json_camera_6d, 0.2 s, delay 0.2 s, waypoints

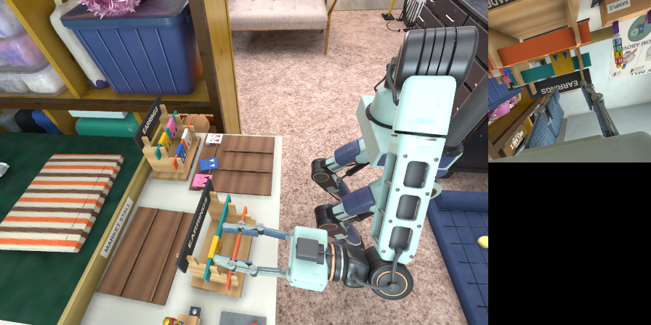R -29 162 476, -97 -9 22, -21 77 -61, 52. Base. Camera 642, -7 -63 -77
{"arm": {"position": [-0.029, 0.162, 0.476], "rotation": [0.111, 0.637, 0.763, -0.208, 0.766, -0.609], "gripper": 0.052}, "base": [0.000, 0.000, 0.000]}

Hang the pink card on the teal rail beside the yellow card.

{"arm": {"position": [-0.064, 0.122, 0.454], "rotation": [0.320, 0.631, 0.707, -0.206, 0.775, -0.598], "gripper": 0.052}, "base": [0.001, 0.000, 0.000]}
